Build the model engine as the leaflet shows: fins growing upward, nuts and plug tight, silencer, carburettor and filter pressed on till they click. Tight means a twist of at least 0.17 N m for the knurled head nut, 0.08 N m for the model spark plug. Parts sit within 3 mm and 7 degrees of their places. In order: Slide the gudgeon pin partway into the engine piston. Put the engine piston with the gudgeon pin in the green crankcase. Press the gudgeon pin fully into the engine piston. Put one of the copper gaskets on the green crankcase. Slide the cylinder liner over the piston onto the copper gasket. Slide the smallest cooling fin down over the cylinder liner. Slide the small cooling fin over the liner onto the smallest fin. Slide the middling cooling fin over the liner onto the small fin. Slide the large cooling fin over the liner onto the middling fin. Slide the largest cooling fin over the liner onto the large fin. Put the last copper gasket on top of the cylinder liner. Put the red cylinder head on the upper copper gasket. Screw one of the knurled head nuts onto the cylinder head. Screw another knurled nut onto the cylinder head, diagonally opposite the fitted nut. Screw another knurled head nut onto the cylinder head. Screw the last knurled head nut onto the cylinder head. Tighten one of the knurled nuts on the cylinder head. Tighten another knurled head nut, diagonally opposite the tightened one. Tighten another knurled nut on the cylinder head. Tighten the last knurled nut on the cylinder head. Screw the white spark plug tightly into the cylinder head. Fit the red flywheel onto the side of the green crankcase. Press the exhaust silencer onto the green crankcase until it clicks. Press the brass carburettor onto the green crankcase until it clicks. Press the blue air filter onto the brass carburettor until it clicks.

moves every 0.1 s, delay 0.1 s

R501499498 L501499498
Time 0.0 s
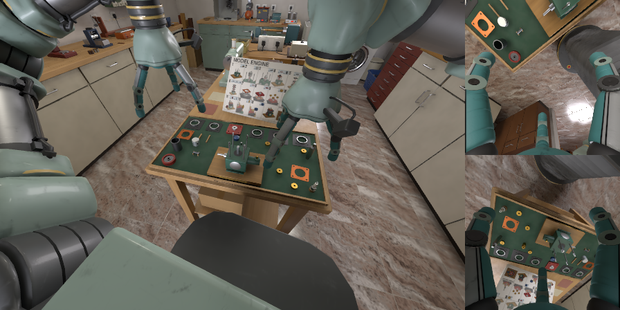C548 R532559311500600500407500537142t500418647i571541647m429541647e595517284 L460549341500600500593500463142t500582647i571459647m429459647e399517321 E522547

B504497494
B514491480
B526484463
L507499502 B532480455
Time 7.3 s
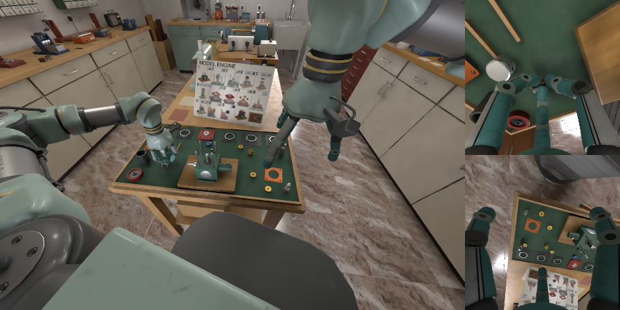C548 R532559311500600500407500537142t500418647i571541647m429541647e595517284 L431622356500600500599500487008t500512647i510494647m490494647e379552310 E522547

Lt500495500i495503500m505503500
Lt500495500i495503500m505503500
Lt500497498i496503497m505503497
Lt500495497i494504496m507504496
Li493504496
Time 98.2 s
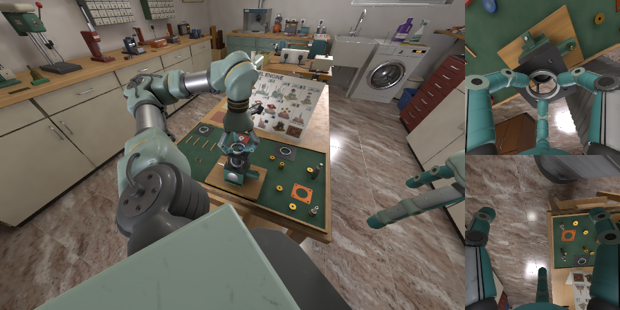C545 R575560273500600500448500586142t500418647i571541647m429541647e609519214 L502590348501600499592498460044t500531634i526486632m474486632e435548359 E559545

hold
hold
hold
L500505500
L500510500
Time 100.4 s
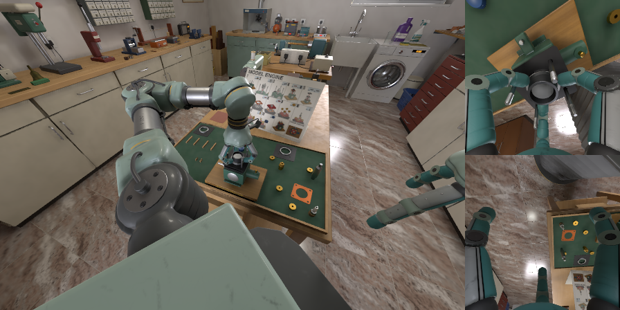C545 R575560273500600500448500586142t500418647i571541647m429541647e609519214 L502603348501600499592499460044t500532634i526486632m474486632e432551358 E559545

Lt500504505i503498502m497498502
Lt500504504
Lt500502501
Lt500498497
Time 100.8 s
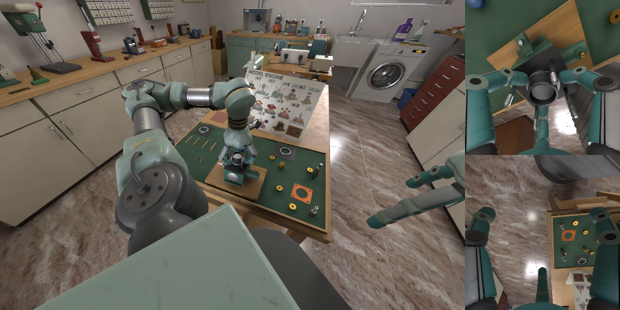C545 R575560273500600500448500586142t500418647i571541647m429541647e609519214 L502603348501600499592498460051t500536639i529485634m471485634e432551358 E559545

hold
hold
L499488498t500500501
L499477498
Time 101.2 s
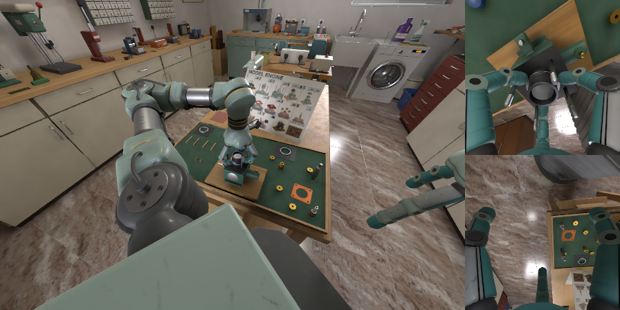C545 R575560273500600500448500586142t500418647i571541647m429541647e609519214 L502603348501600499592498460050t500534636i529485634m471485634e432551358 E559545

L499465499
L499461500i501499501
L496465505499500500500m499499501
L492474512
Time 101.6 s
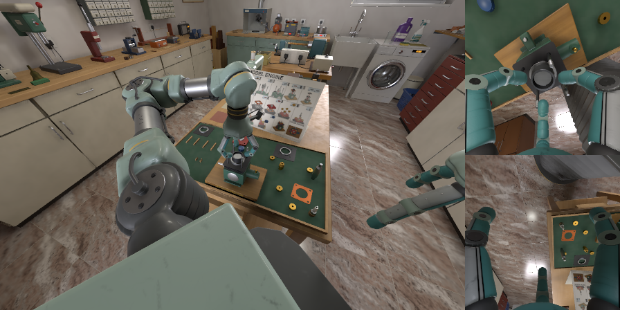C545 R575560273500600500448500586142t500418647i571541647m429541647e609518214 L502591349502600499592498460051t500534637i530484635m471484634e434549358 E559545

L485484525t500501500i501499502m498498502
L478491538
L472500549
L468509556t500501499i500499500
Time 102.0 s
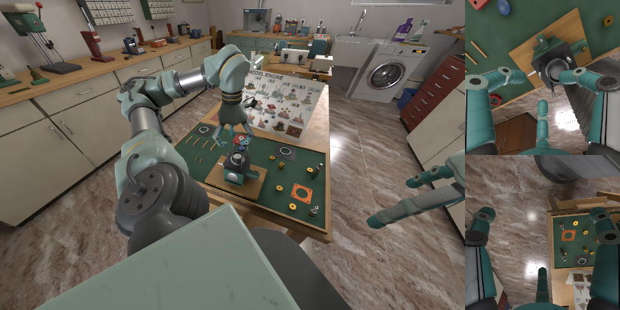C545 R575560274500600500448500586142t500418647i571541647m429541647e609519214 L497588357502600498592497460054t500535637i531483637m469483636e430550357 E559545

L467518558501500501500
L467523558502500501500
Re500500500 L468526557e490507494
L468527557e495506496
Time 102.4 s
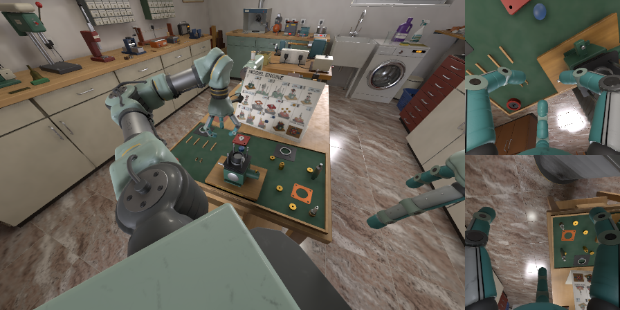C545 R575560273500600500448500586142t500418647i571541647m429541647e609519214 L485595379501600498592498460055t500536636i531482636m469482636e423553352 E559545

L468528557e500505500
L467528558
L467528558
L468527557
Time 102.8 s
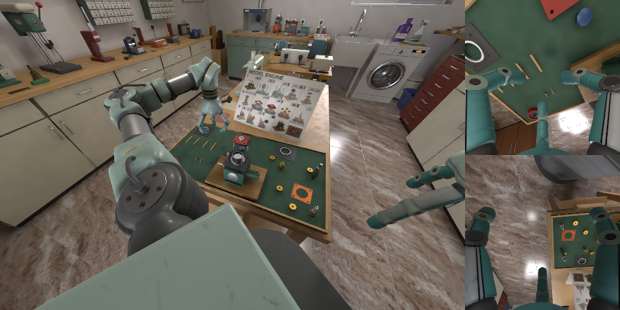C545 R575560273500600500448500586142t500418647i571541647m429541647e609518214 L475605399501600498592498460055t500536636i531482636m469482636e423554352 E559545

L469527557502500501500
L469527557
L470525555
L472523551
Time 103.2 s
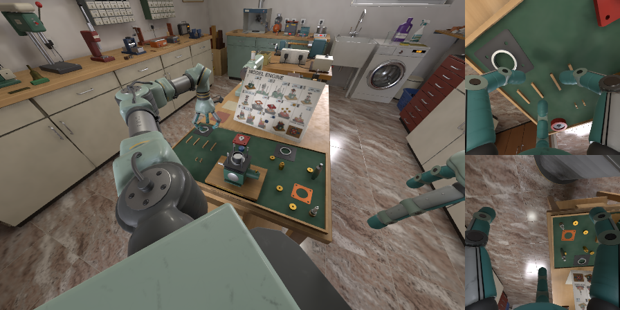C545 R575560273500600500448500586142t500418647i571541647m429541647e609518214 L465613416501600498592499460055t500536636i531482636m469482636e428553355 E559545

L478518541
L484513530
L492506517502500500500
hold
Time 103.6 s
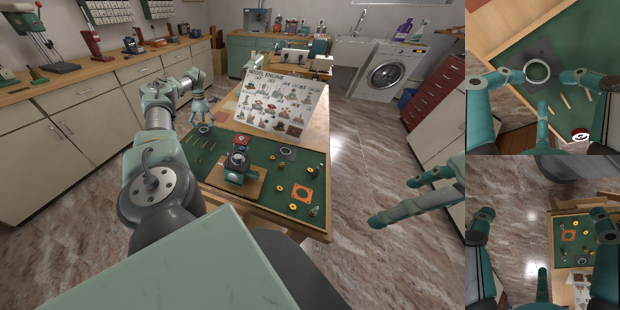C545 R575560273500600500448500586142t500418647i571541647m429541647e609518214 L457620430501600499592499460055t500536636i531482636m469482636e443553362 E559545

L499499501
hold
hold
hold
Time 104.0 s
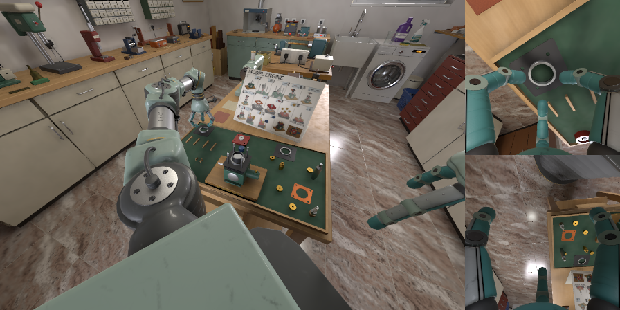C545 R575560273500600500448500586142t500418647i571541647m429541647e609518214 L457620431501600500592499460055t500536636i531482636m469482636e444553362 E559545

hold
hold
L501498497
hold
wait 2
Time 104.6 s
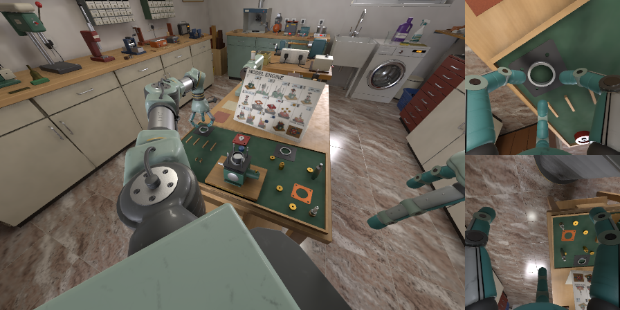C545 R575560273500600500448500586142t500418647i571541647m429541647e609518214 L458620431500600500592499460055t500536636i531482636m469482636e444553362 E559545

L500505499
L500512499
L500517499
L500517498
L500515498
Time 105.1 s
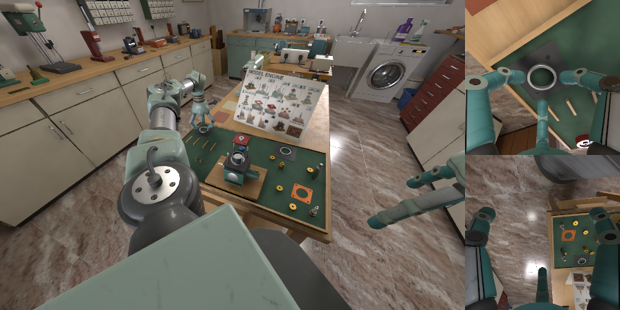C545 R575560273500600500448500586142t500418647i571541647m429541647e609518214 L458624432500600500592499460055t500536636i531482636m469482636e445554363 E559545

L500513498
L500508498
hold
hold
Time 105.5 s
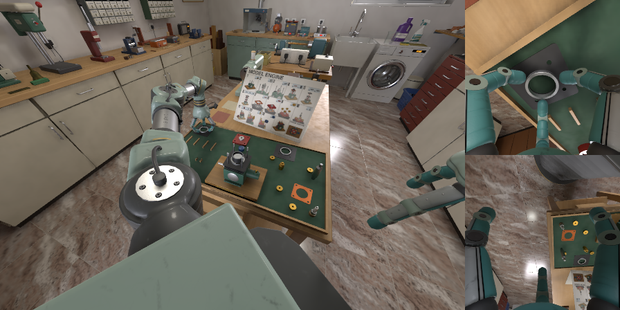C545 R575560273500600500448500586142t500418647i571541647m429541647e609518214 L458629432500600500592499460055t500536636i531482636m469482636e447556363 E559545

Lt500498498i496502496m504502496
Lt500495496i496503496m505502496
Lt500495497i496502497m505502497
Li496502499m504502499
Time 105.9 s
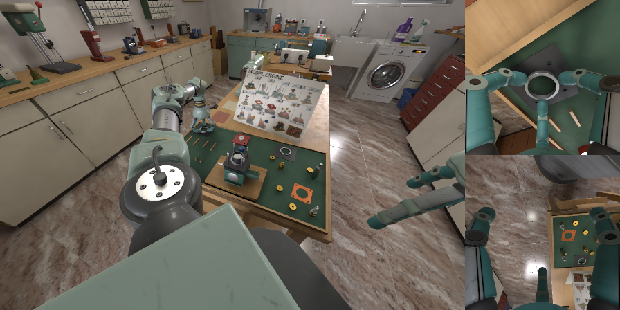C545 R575560273500600500448500586142t500418647i571541647m429541647e609518214 L458630432500600500592499460049t500533634i528484633m472484633e446556363 E559545

Li501500500m499500500
Lt500501502i497502498m503502498
Lt500500502i495503498m505503498
Lt500499501
